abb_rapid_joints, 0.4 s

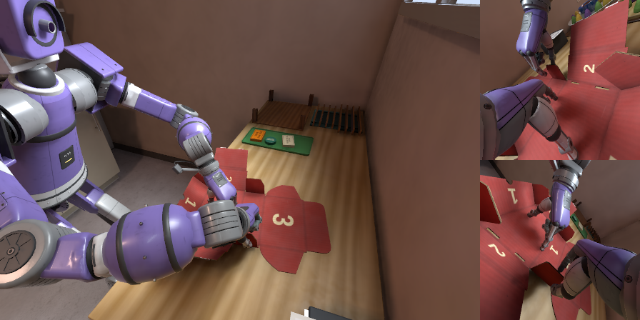R joints 93 29 -60 62 95 -65 -77, 640 -105 874, 28 5 -96, -2 100 5, 16, tips 15 25 124, 15 69 125, 7 44 74, -10 40 66. L joints 80 27 -65 100 38 -67 32, 538 -6 832, 1 -1 -100, -84 54 -1, 73, tips 15 13 123, 15 -105 123, 6 -44 74, -10 -40 66. Torso joints 403. Base. Camera 691 -450 1372, -16 79 -59, 98 19 -2
T_ROB_R: MoveAbsJ [92.8,29.1,-60.1,61.8,95.2,-64.9,-76.7], vmax, fine, tool0;
T_ROB_R: g_MoveTo 15.9;
T_ROB_R: Set_thumb [15.1,25.3,124.1];
T_ROB_R: Set_index [15.4,68.6,125.3];
T_ROB_R: Set_middle [6.5,43.8,74.0];
T_ROB_R: Set_ring [-10.0,40.0,65.6];
T_ROB_L: MoveAbsJ [79.8,26.5,-65.4,99.8,37.7,-67.2,32.4], vmax, fine, tool0;
T_ROB_L: g_MoveTo 72.7;
T_ROB_L: Set_thumb [15.1,13.4,122.6];
T_ROB_L: Set_index [15.2,-104.8,123.5];
T_ROB_L: Set_middle [5.9,-43.6,74.0];
T_ROB_L: Set_ring [-9.9,-40.4,66.2];
Set_torso [403.4];
Set_base [0.0,0.0,0.0];

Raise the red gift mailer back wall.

T_ROB_R: MoveAbsJ [93.0,28.5,-60.2,61.1,95.0,-64.9,-76.9], vmax, fine, tool0;
T_ROB_R: g_MoveTo 9.8;
T_ROB_R: Set_thumb [15.1,27.9,125.1];
T_ROB_R: Set_index [15.5,65.2,125.3];
T_ROB_R: Set_middle [6.5,44.1,73.5];
T_ROB_R: Set_ring [-10.0,39.9,65.3];
T_ROB_L: MoveAbsJ [78.7,26.5,-66.1,98.6,37.1,-65.7,32.0], vmax, fine, tool0;
T_ROB_L: g_MoveTo 57.6;
T_ROB_L: Set_thumb [18.1,-9.5,127.6];
T_ROB_L: Set_index [17.2,-91.7,127.1];
T_ROB_L: Set_middle [6.0,-43.7,74.1];
T_ROB_L: Set_ring [-9.9,-40.3,66.2];
Set_base [0.1,0.1,0.0];
